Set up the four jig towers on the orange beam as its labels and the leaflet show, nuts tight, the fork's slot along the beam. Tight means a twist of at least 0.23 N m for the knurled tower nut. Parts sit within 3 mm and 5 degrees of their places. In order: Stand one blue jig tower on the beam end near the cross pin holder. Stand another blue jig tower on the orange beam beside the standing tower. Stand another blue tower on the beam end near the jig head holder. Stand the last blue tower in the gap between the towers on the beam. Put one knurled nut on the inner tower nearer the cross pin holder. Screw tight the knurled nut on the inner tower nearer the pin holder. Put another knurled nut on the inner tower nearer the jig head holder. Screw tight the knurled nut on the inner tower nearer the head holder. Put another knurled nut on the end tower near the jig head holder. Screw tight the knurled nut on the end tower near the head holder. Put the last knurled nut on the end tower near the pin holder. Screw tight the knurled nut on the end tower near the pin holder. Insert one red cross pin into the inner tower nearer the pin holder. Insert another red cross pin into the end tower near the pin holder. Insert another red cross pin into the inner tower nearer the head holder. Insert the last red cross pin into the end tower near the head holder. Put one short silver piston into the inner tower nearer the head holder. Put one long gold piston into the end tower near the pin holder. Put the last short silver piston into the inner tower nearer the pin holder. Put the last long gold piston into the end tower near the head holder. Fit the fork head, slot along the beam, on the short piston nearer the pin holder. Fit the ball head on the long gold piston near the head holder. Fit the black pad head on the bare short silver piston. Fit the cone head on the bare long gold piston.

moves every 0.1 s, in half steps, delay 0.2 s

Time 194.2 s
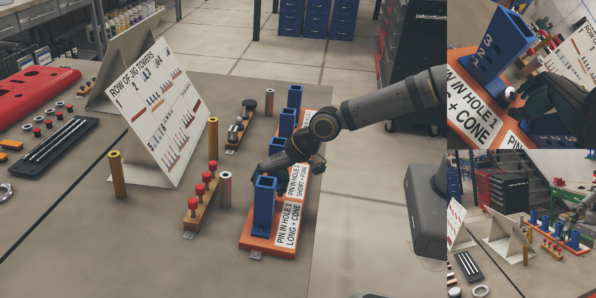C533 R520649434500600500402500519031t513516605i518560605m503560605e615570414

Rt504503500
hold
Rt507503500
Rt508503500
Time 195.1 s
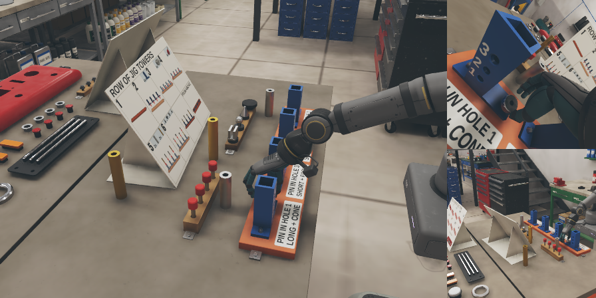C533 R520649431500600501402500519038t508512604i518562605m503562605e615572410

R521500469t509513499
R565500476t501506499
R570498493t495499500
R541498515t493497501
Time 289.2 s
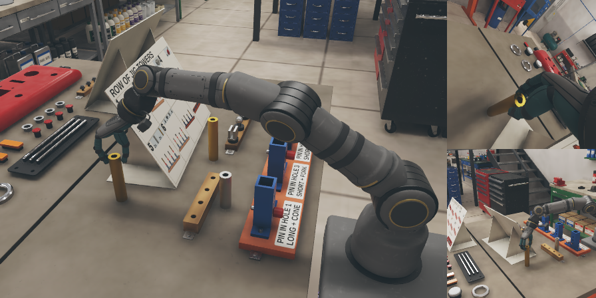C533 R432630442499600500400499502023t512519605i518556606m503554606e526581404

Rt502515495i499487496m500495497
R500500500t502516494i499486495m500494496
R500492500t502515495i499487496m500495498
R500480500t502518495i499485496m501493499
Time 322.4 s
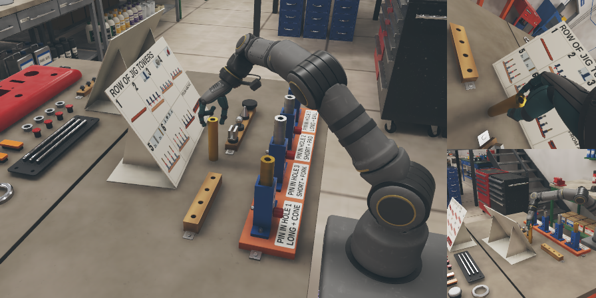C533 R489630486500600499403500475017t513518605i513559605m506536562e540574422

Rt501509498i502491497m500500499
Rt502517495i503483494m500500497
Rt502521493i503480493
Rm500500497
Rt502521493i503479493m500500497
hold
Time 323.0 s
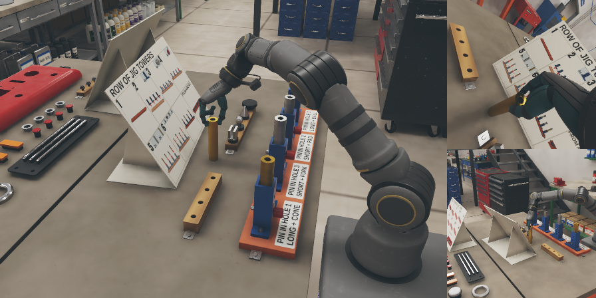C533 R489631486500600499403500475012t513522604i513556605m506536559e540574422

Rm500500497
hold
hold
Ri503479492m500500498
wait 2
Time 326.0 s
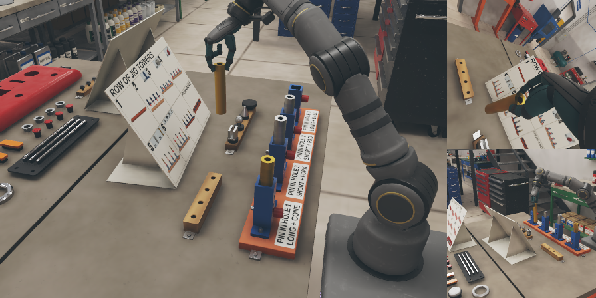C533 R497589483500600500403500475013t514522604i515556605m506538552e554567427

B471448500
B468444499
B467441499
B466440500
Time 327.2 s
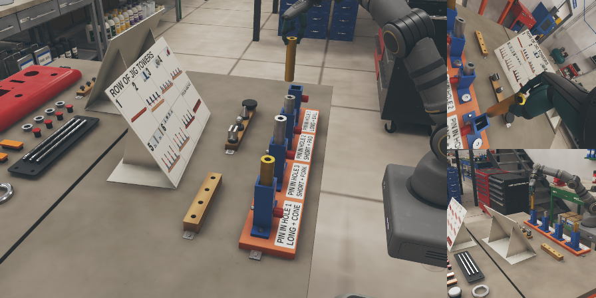C533 R548589533500600500403500476013t514522604i515556605m506538552e604567476

hold
hold
hold
hold
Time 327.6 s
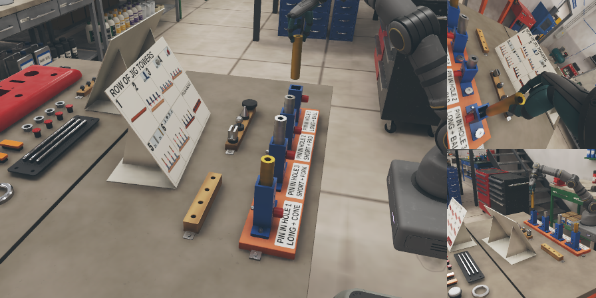C533 R550589535500600500403500476013t514522604i515556605m506538552e605567477

Rt503522493
hold
hold
R502496496
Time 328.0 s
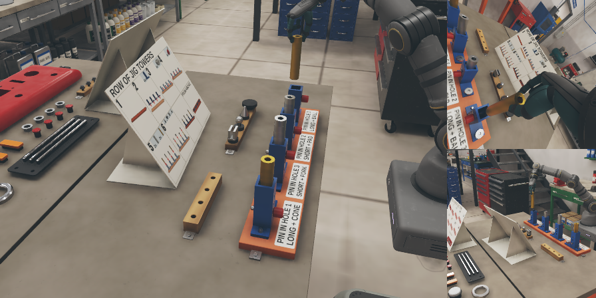C533 R550589535500600500403500476013t515522605i515556605m506538552e605567477

R506496494
R508500490499500503500
R510508489
R510516489
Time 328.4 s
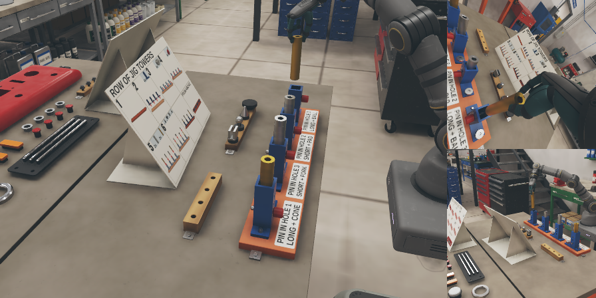C533 R551589535500600500403500476013t515522605i515556605m506538552e606566476

R511520491499500503500
R508514493
hold
hold
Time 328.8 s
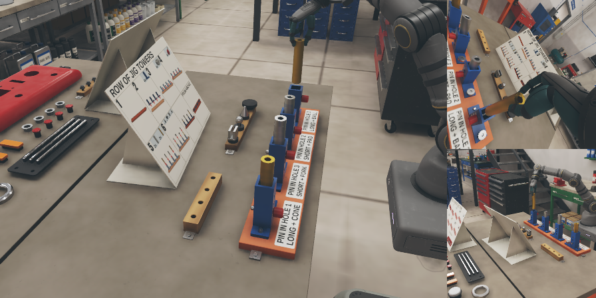C533 R552592533498600499403498476013t515522605i515556605m506538552e607564473

hold
hold
hold
hold
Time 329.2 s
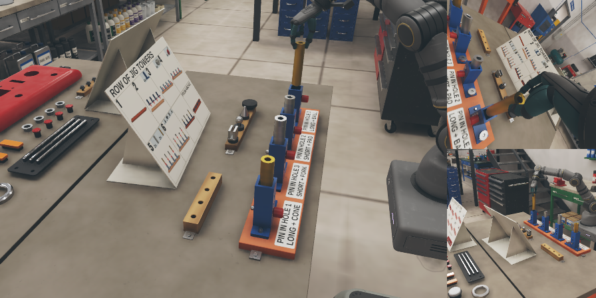C533 R553593533498600499403498476013t515522605i515556605m506538552e608563472

R502496499
hold
hold
hold
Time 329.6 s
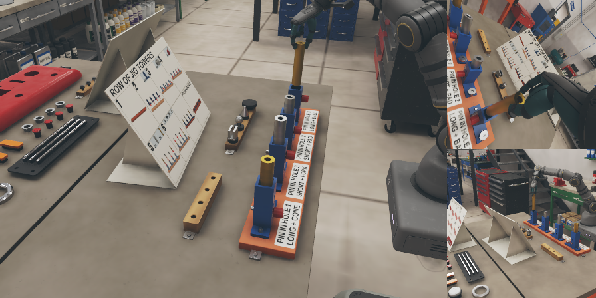C533 R553593533498600499403498476013t515522605i515556605m506538552e608563472

R500498500
R501500502
R501504502
R501504502
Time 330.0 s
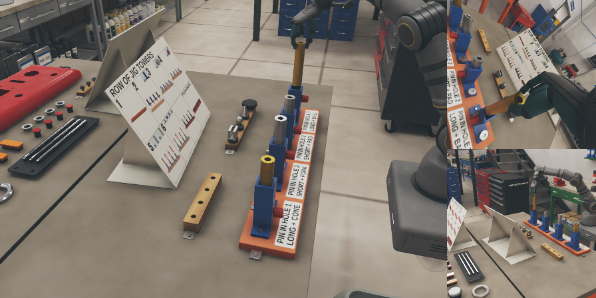C533 R553593533498600499403498476013t515522605i515556605m506538552e608563472

R501504502
hold
hold
hold
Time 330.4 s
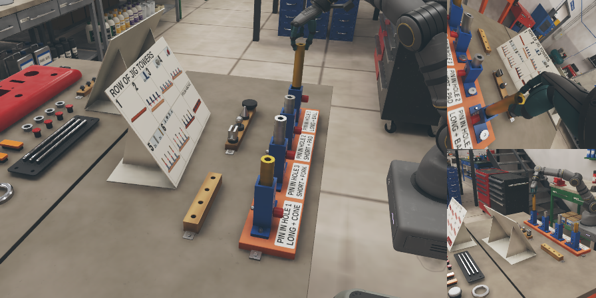C533 R553594533498600499403498476013t515522605i515556605m506538552e608563472

hold
hold
hold
hold
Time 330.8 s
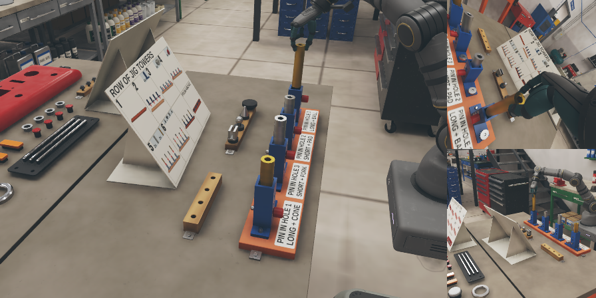C533 R553595534498600499403498476013t515522605i515556605m506538552e608563472

hold
hold
hold
hold
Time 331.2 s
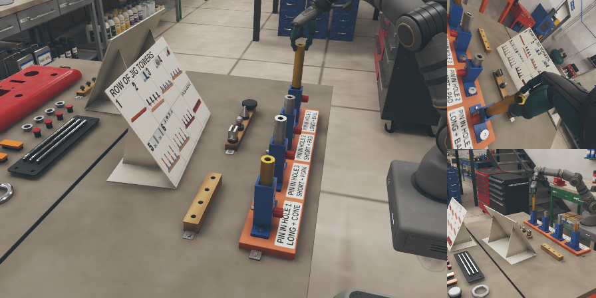C533 R553595534498600499403498476013t515522605i515556605m506538552e608563472

hold
hold
hold
R501496502
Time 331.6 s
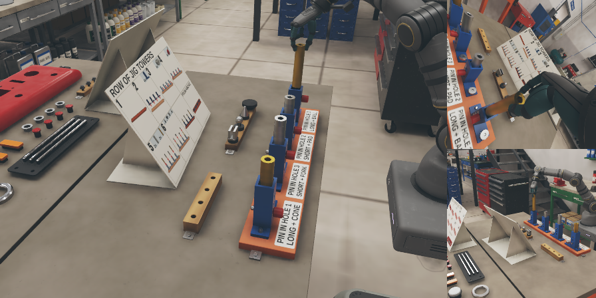C533 R553595534498600499403498476013t515522605i515556605m506538552e608563472

hold
R499498503
hold
hold
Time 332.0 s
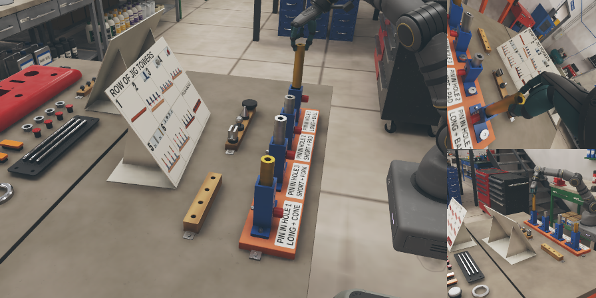C533 R553595534498600499403498476013t515522605i515556605m506538552e607563473

R500502500
R500508500
R500514500
R500516500
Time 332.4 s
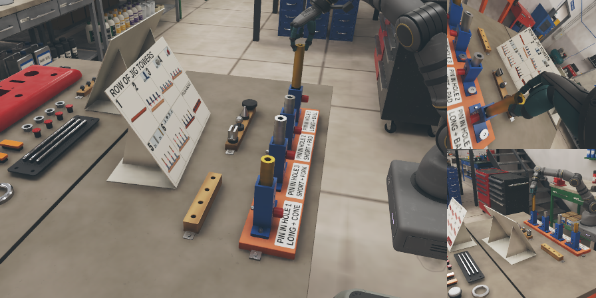C533 R553595534498600499403498476013t515522605i515556605m506538552e607564473

R502512499
hold
hold
hold
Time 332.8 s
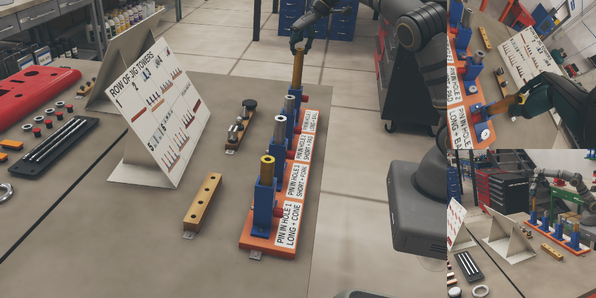C533 R553598534498600499403498476013t515522605i515556605m506538552e607563472

R500508496
R499518494
R499524494
R500522496
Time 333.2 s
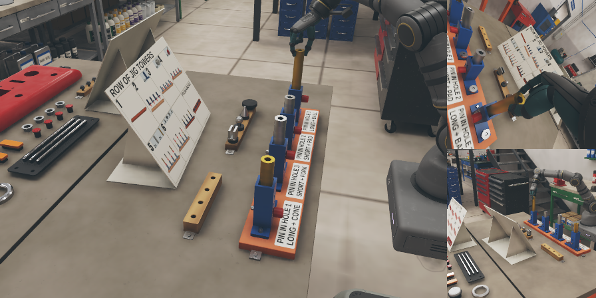C533 R553600534498600499403498476013t515522605i515556605m506538552e608563472

R499514498
hold
hold
hold
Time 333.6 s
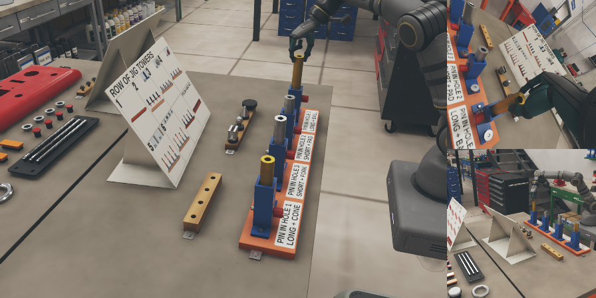C533 R552603533498600499403498476013t515522605i515556605m506538552e608563471

R500500500t500511497i500489497
R500498500t500499500i500499500
Ri500501500
Rt500499500i501501500
Rt500499500i500502500
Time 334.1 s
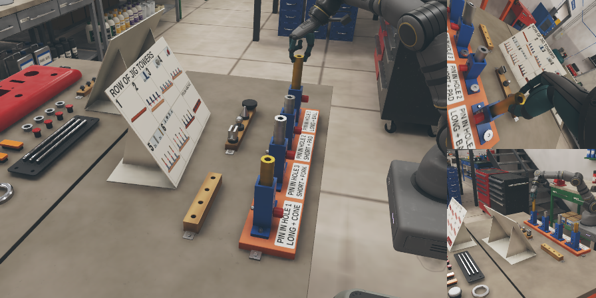C533 R552603533498600499403498476016t515520605i515558606m506538552e608563471

R500496500t500498500i500502500
R500482500t499491500i499509500m500499504
R500462500m500499505
R500442500t498493500i499506500
R500428500m500500505
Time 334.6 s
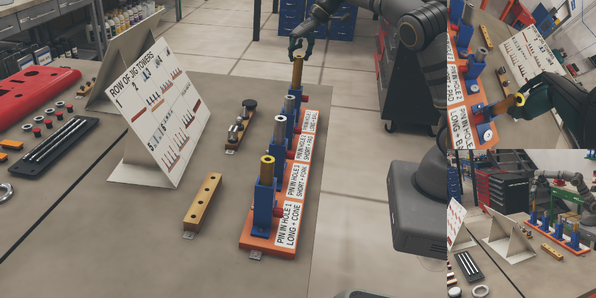C533 R553601533498600499403498476025t514514605i514565606m506537555e608563471

R500422500i499501500m500500505
R500422500t499500500
R500444500
Rm500500501
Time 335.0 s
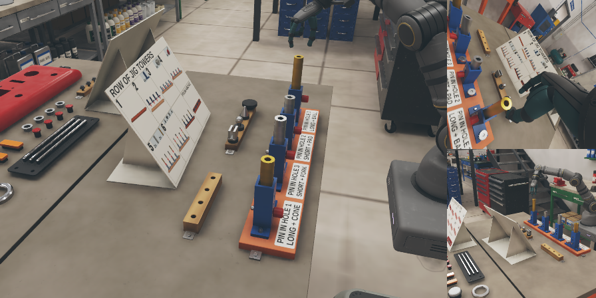C533 R553589533498600499403498476029t513511605i513567606m506537561e608564474

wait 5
R498500501
hold
hold
R498498501
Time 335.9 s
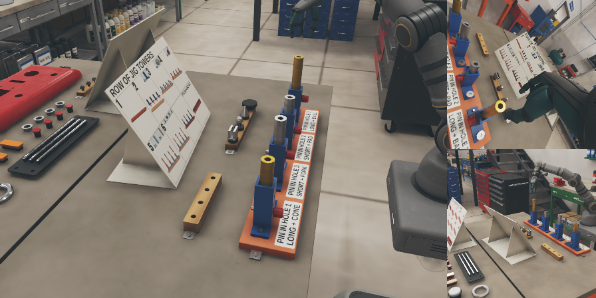C533 R553585533498600499403498476029t513511605i513568606m506537562e608565476

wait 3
Rt500499500i500501500m500500501
Rt500495500i501507500m499500510
Rt500487500i502514500m498508527
Rt500482499i504518499m498532540
Rt500483498i504515498m499550532
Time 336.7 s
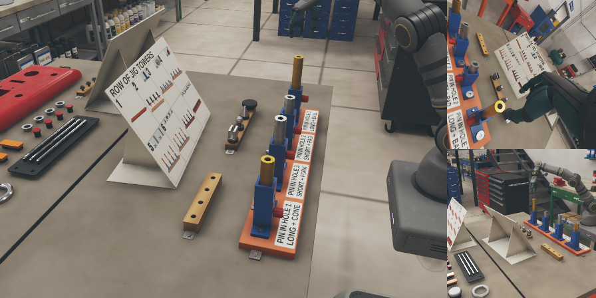C533 R552585533498600499403498476033t513509605i513571606m505536568e608565476

Rm500539517
Rm500523502
Rm500511500
hold
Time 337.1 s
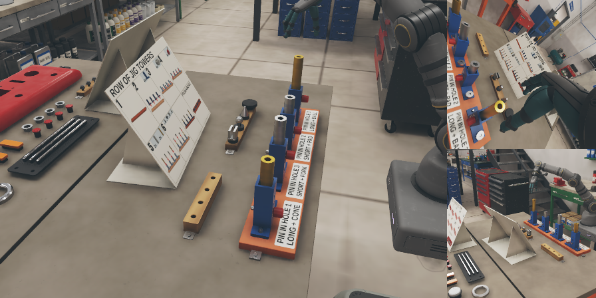C533 R552585533498600499403498476081t513491603i517588605m504581606e608565476

Rm500504500
hold
hold
hold
hold
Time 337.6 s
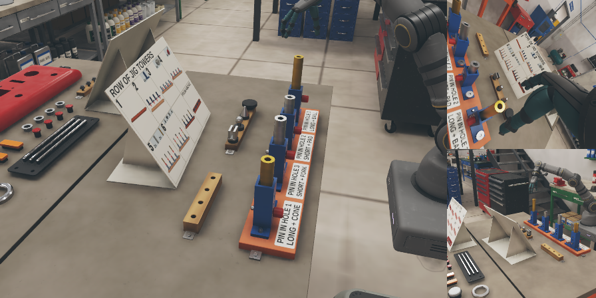C533 R552585533498600499403498476081t513489603i518588605m503589605e608565476

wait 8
R478520487500506500500t500508502i500497501m500498500
R456542473499512498500t500513502i500491501m500492500
R431566455499520498500t500516501i500488500m500488500
R416580445499524498500t500512500m500489500e486484434
R412588441502526499500t500509500m500488500
R412594441502528499500t500504500i500495499m500495500
